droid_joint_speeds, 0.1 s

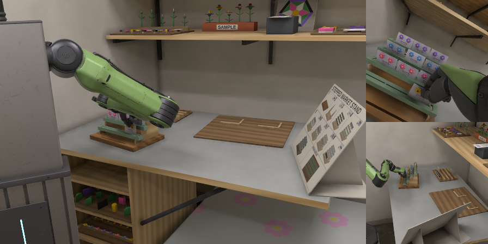R joints -19 55 131 -88 94, 402 -420 95, 28 -12 -95, 47 -85 24, 0, tips 21 45 123, 21 57 126, 6 34 78, -10 33 67. Torso joints 669. Base. Camera -1046 -102 559, 89 -34 -30, -37 -93 -3

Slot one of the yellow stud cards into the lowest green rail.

[-0.06, 0.06, 0.00, 0.05, 0.09, 1.00, 0.000, 0.000, 0.000, 0.000, 0.000, 0.000, 0.000, 0.000, 0.000, 0.000, 0.000, 0.000, 0.000, 0.000, 0.000, 0.00]
